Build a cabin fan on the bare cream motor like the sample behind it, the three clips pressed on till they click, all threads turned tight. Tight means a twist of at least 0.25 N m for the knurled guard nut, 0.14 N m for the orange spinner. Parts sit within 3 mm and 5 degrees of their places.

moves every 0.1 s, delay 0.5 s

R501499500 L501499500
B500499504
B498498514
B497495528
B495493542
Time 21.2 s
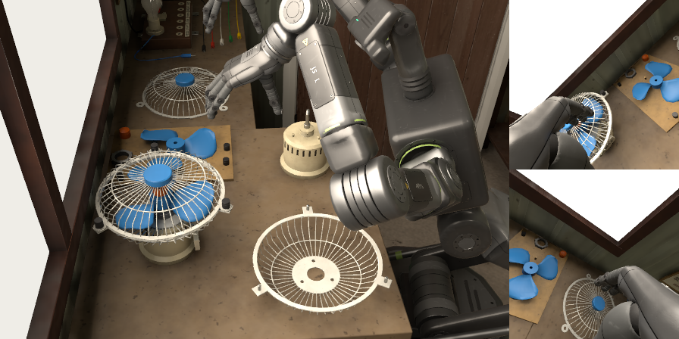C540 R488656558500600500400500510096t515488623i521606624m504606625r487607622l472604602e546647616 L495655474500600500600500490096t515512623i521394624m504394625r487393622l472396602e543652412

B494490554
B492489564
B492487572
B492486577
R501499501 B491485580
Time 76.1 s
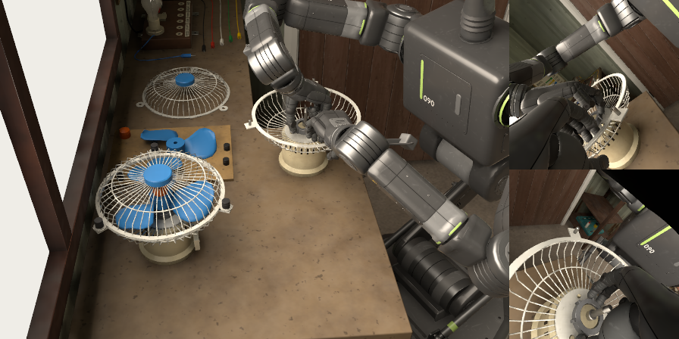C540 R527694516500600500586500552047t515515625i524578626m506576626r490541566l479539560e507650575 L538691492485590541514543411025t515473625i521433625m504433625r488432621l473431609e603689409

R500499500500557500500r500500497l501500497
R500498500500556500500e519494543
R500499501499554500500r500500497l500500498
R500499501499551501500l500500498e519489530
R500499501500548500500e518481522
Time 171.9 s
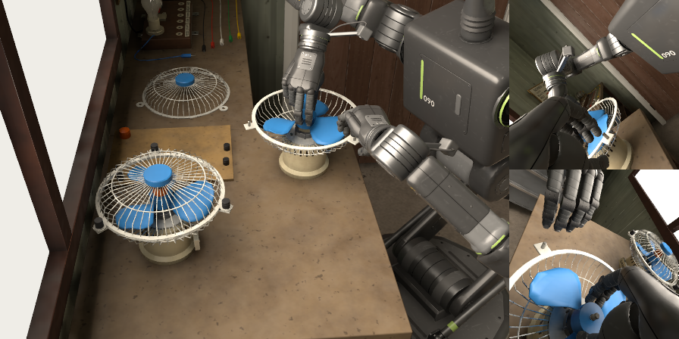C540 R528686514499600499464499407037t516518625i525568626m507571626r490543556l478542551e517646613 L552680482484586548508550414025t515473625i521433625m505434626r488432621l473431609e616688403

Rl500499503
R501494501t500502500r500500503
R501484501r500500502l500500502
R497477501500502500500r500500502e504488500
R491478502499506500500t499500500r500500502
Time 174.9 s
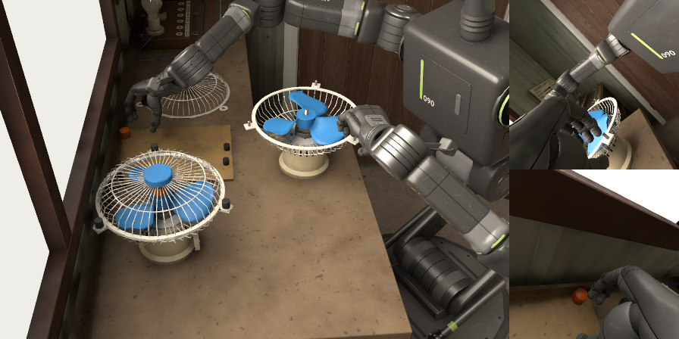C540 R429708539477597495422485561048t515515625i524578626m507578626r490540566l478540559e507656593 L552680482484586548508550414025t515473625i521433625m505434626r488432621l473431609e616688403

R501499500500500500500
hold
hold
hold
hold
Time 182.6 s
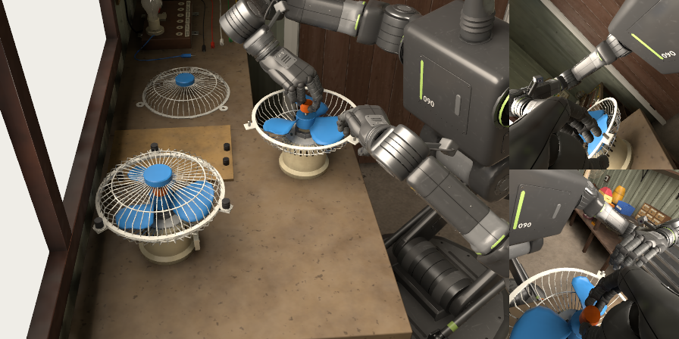C540 R527679515526596506573484434020t516529624i523564625m506564625r490543556l478542551e509656598 L552680482484586548508550414025t515473625i521433625m505434626r488432621l473431609e616688403

hold
hold
hold
R500499501
hold
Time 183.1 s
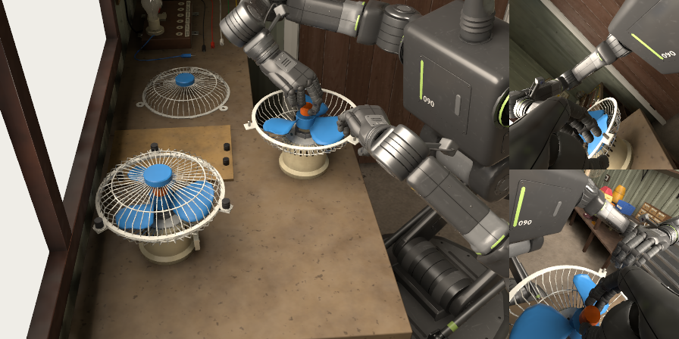C540 R527681515526596506573484434020t516529624i523564625m506564625r490543556l478542551e509657599 L552680482484586548508550414025t515473625i521433625m505434626r488432621l473431609e616688403

hold
R500499503500522500500
R501499504500544500500e520496551
R501499505499556501500e528493560
R502499504499554501500t500516495i499490497e528493549
R502499503499551500500e526490540
R502499502499546500500
R502500502500543500500
R502500501500542500500t502515496m499489496
R502500501500542500500e501482495
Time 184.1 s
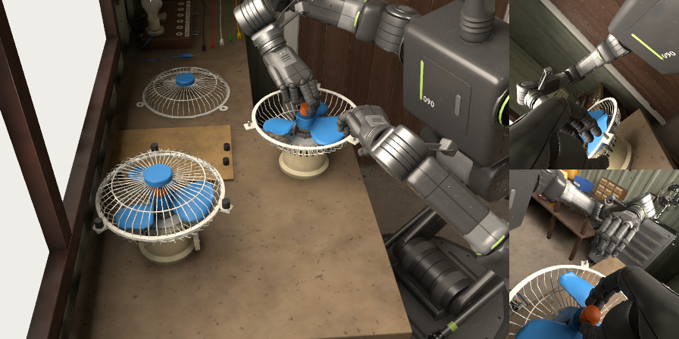C540 R527681515525597494536485408020t515530624i523565625m507565626r490543556l478542551e515655614 L552680482484586548508550414025t515473625i521433625m505434626r488432621l473431609e616689403

R502499501500537500500
R501499501500523501500
R501499501
Rt502517495m499491496
hold
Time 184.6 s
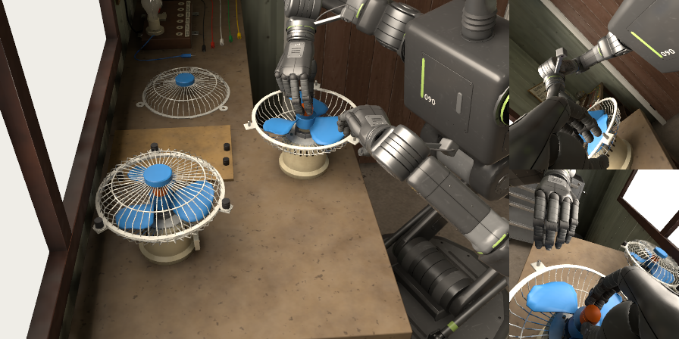C540 R528681515514597478459485410020t514530624i524564625m507566626r490543556l478542551e524650626 L552680481484586548508550414025t515473625i521433625m505434626r488432621l473431609e616688403

hold
Re503494502
Re508485504
Re511480504
Re512479504
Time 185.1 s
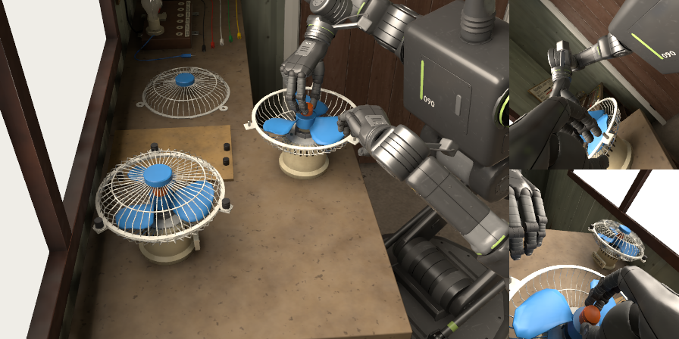C540 R528681515504597474431484429020t515529625i524564625m506565626r490543556l478542551e522645622 L552680481484586548508550414025t515473625i521433625m505434626r488432621l473431609e616689403

Re513477503
Re513477502
Re515476501
Re516475500
Re517474499
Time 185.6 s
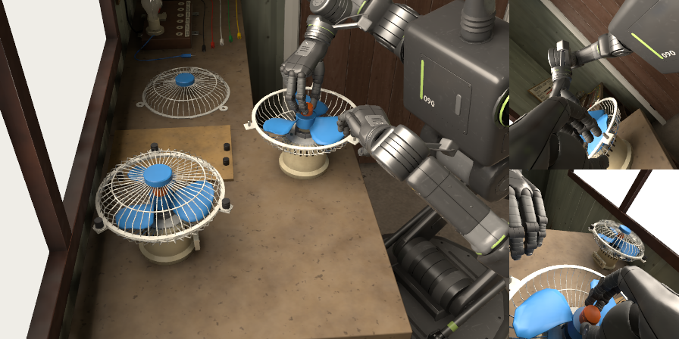C540 R528681515504597474431484429020t515530624i523564625m506564626r490543556l478542551e525640622 L552680481484586548508550414025t515473625i521433625m505434626r488432621l473431609e616689403

Re518474498
Re514480498
hold
hold
hold
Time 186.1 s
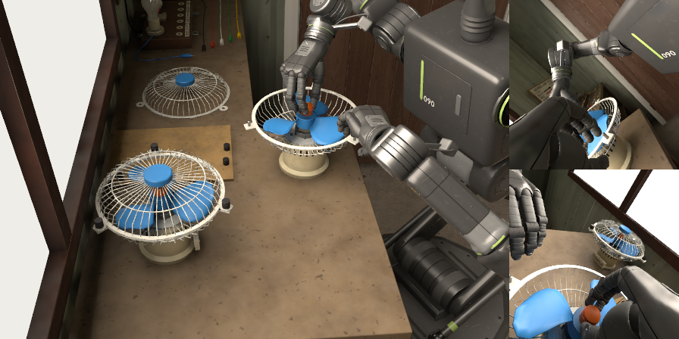C540 R528681515504597475431484429020t516530624i523564625m506564626r490543556l478542551e532628623 L552680481484586548508550414025t515473625i521433625m505434626r488432621l473431609e616689403

R501499501500499500500t501512497i499493498m500493497
R500498501500498500500t500504499i500498499m500497499e496506502
R500498500503496500500t500499500i500501500m500501500e493507499
R500498500506492501500t500499500i500501500m500501500e490508496
R500499499507480503500t500498500i500502500m500502500e484521499
R500498499507468503500t499498500i500502500m500502500e478534503
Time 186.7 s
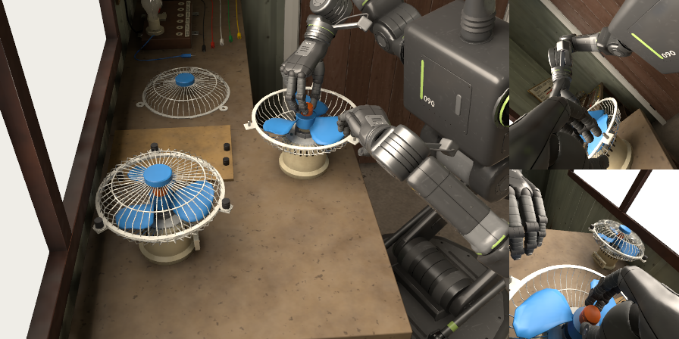C540 R528681515504597475431485429020t516530624i523564625m506564626r490543556l478542551e537621622 L552680481484586548508550414025t515473625i521433625m505434626r488432621l473431609e616688403

R500499499506462503500t499495500i500505500m500506500r500499501l500499501e475540500
R500499499505458504500t499494499i500505500r500499504e474539492
R501499499505454505500l500499504e473535484
R501499499504449507500t500498500i500502500m500501499r500499507l500499504e473531477
R502499499503445508500l501499506
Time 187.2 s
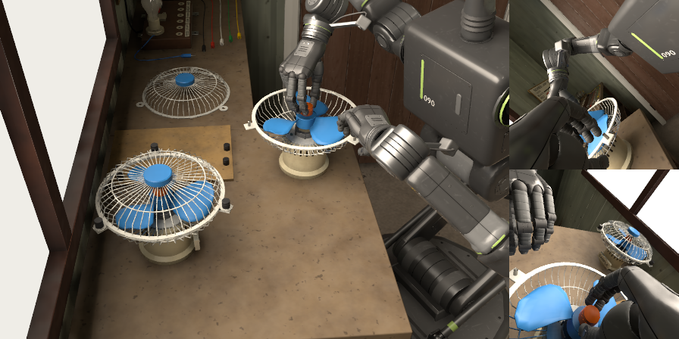C540 R528681515506598482442489420024t516527625i524566625m506566626r490543556l478542551e533625622 L552680481483586548508550414025t515473625i521433625m505434626r488432621l473431609e616688403

R502500499502442507500r500499505
R502499499500440504500r500500502l501499504
R501499499500439502500r500500502l500500502e480507453
R501499500499440500500r500500501
R501499500500440500500e487501446
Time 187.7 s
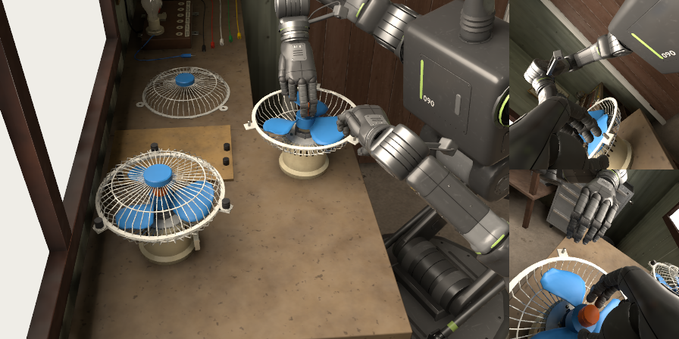C540 R527681515506600497512497401036t515521624i524572625m506572626r490541561l478540554e520643617 L552680482484586548508550414025t515473625i521433625m505434626r488432621l473431609e616688403

R501500500500440500500e492496446
R501500500500439501500
R501501500500440501500e500492451
R501502500501452501500e503488463
R501500501501475502500
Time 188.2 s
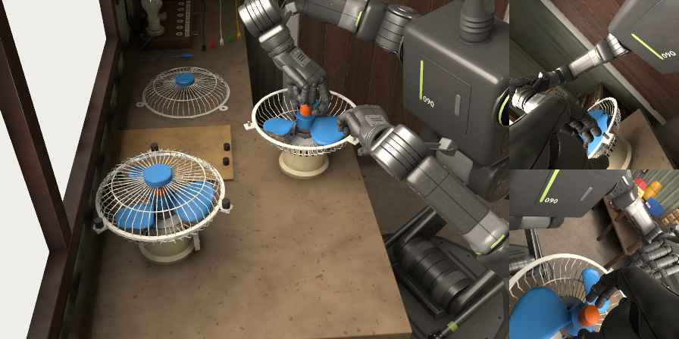C540 R527681515500600500591500458036t515521625i524572625m506572625r490540566l479539559e509648596 L552680482484586548508550414025t515473625i521433625m505434626r488432621l473431609e616688403

hold
R500499502500499501500
R500499501500500500500
hold
Rt500504500i500497500m500498500
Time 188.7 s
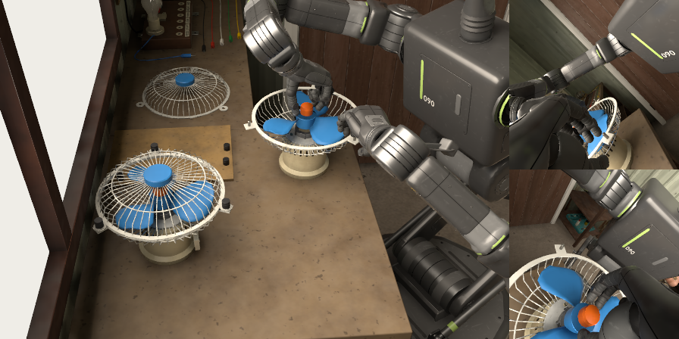C540 R527681514501600500585499553036t515521625i524572625m506572625r490540566l478539559e508646572 L552680481483586548508550414025t515473625i521433625m505434626r488432621l473431609e616688403

Rt500509500i500492500m500492500
R500499501499501500500t500512500i500489500m500489500
R500499501499503500500t500504499i500498500m500499500r500500499
R500500501499508500500t500508498i499497499m500498499r500500498l501500498
R500500501500525500500t501512496i499495498m500495497r500500497e500498518
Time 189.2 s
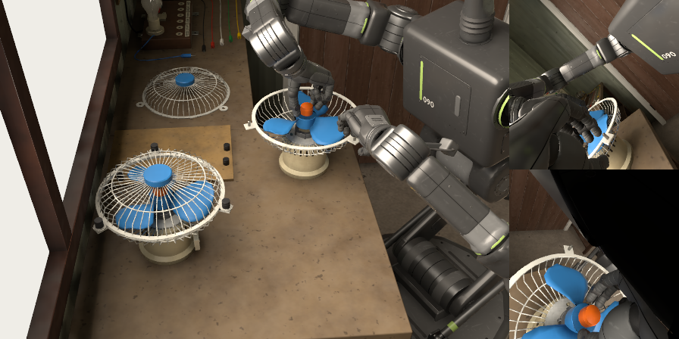C540 R527681514500600501581500559036t515521625i524572625m506572625r490540566l478539559e508645571 L552680482483586548508550414025t515473625i521433625m505434626r488432621l473431609e616689403

R501499501500543500500t501510497i499495498m500495498r500500497l501500497
R501499502500554501500t501507498m500496499r500500497e503497545
R501499502500555500500r500500497l500500498
R501498501499555500500t502508498i499496499r500500497l500500498e509497550 Le500499500
R501499501499553500500t503510498m500495499r500500497l500500498
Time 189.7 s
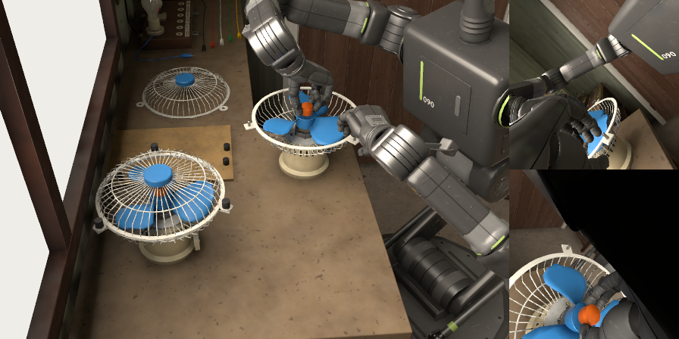C540 R527682514500600500584500555023t515529624i524566625m506567625r490540565l479539559e508645572 L552680481483586548508550414025t515473625i521433625m505434626r488432621l473431609e616689403

R501498501499542500500t503511497i499495499m500495498l500501498
R501498500500529500500t502511497i499494499r500501497l500501498e509496524
R501499500500520500500l500501498
R501498500500518500500l500501498
R501498500499518500500t502511497r500501498
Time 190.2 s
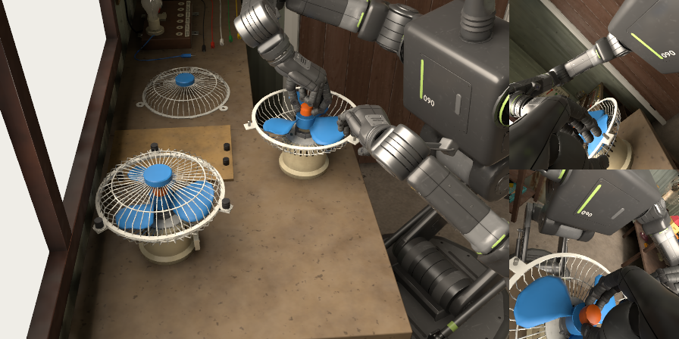C540 R527682515500600501599500483021t514530624i524565625m506565625r490540561l479539556e510644592 L552680482483586548508550414025t515473625i521433625m505434626r488432621l473431609e616688403

R501499500500520500500
R501499501500532500500e513492521
R501499501500546500500r499502499l500501499
R501498500500551501500
R501499500500550500500
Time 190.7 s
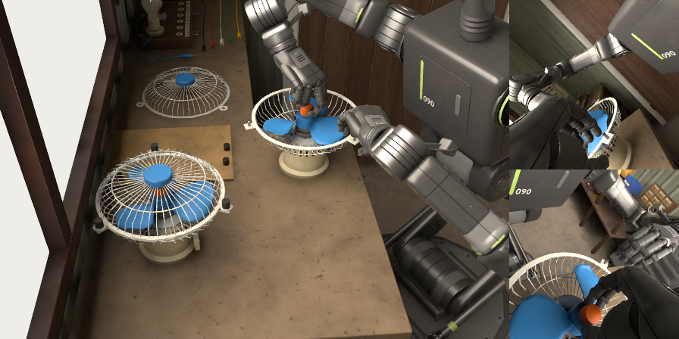C540 R527682515500600500570500429020t515530624i524565625m506565625r490541557l478541552e514643605 L552680482484586548508550414025t515473625i521433625m505434626r488432621l473431609e616688403

R501499500500548500500e515474504
R501499500500547500500
R501499500500547500500
R501499500500549500500e503471475
R500499500500551500500e497475463
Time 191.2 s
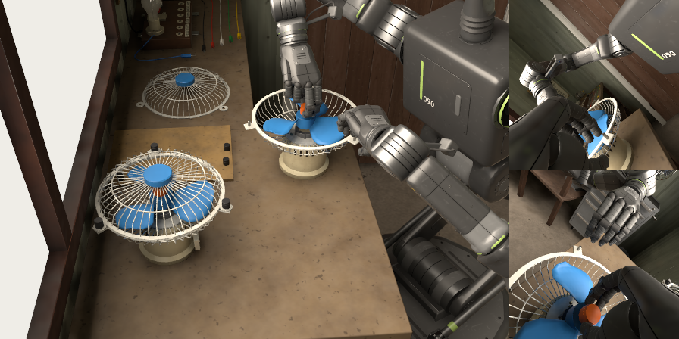C540 R527682515500600500517500401020t515530624i524565625m506565625r490543556l478542551e521639615 L552680482484586548508550414025t515473625i521433625m505434626r488432621l473431609e616688403

R500499499500554500500
R500498499500550500500
R500498500500532501500
hold
hold
